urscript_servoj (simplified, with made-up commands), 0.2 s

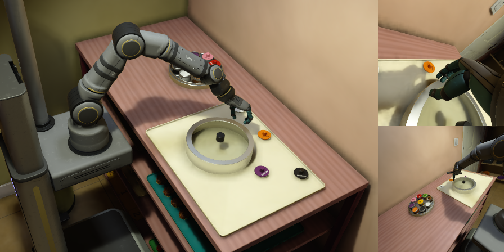R joints 11 27 -4 99 -45 23 78, 565 -172 85, 14 5 -99, 60 -80 4, 29, tips 13 18 105, 18 60 106, 3 60 106. Torso joints 525. Base. Camera -244 -1098 1141, 40 62 -67, 86 -50 5
servoj([0.1917, 0.4759, -0.0739, 1.7361, -0.7827, 0.4086, 1.3694])
rq_move(163)
set_thumb([0.013, 0.018, 0.105])
set_index([0.018, 0.060, 0.106])
set_middle([0.003, 0.060, 0.106])
set_torso([0.525])
set_base([0.000, 0.000, 0.0000])

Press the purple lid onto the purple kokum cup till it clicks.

servoj([0.3521, 0.5098, -0.0448, 1.6874, -0.7508, 0.3684, 1.2925])
set_base([0.000, 0.000, -0.0004])
